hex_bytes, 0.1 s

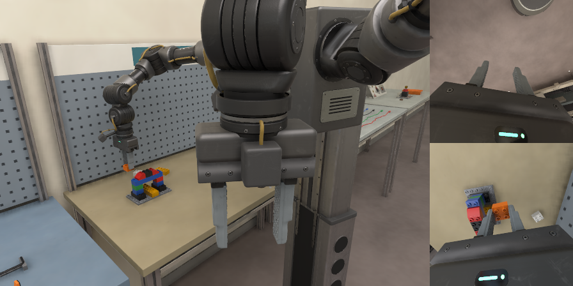R -363 451 1073, -1 100 0, -75 -1 66, 31. L 34 195 267, 0 100 0, 100 0 8, 54. Base. Camera 575, -1 32 95, 100 3 0

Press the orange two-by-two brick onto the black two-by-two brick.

79473D7A2803804827FFF800800800800800800836800800800
